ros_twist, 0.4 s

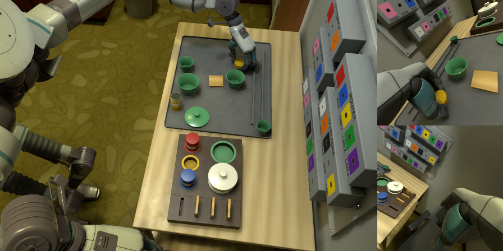R 576 -395 321, 0 0 -100, 100 0 0, 119, tips 21 -14 152, 30 130 154, 6 130 155. L 820 477 33, 0 -1 -100, -79 61 0, 40, tips 22 -26 153, 33 -85 154, 9 -87 155. Base. Camera 727 -524 1060, -7 54 -84, 99 12 -1

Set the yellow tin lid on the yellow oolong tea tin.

right_twist: {linear: {x: 0.000, y: 0.000, z: 0.000}, angular: {x: 0.00, y: 0.00, z: 0.00}}
right_gripper: {position: 0.119}
right_thumb: {thumb_x: 0.000, thumb_y: 0.000, thumb_z: 0.000}
right_index: {index_x: 0.000, index_y: 0.000, index_z: 0.000}
right_middle: {middle_x: 0.000, middle_y: 0.000, middle_z: 0.000}
left_twist: {linear: {x: -0.068, y: -0.074, z: 0.133}, angular: {x: 0.03, y: 0.10, z: -0.22}}
left_gripper: {position: 0.025}
left_thumb: {thumb_x: 0.000, thumb_y: -0.003, thumb_z: -0.001}
left_index: {index_x: 0.000, index_y: 0.002, index_z: 0.001}
left_middle: {middle_x: 0.000, middle_y: 0.005, middle_z: -0.001}
cmd_vel: {linear: {x: 0.000, y: 0.000}, angular: {z: 0.000}}
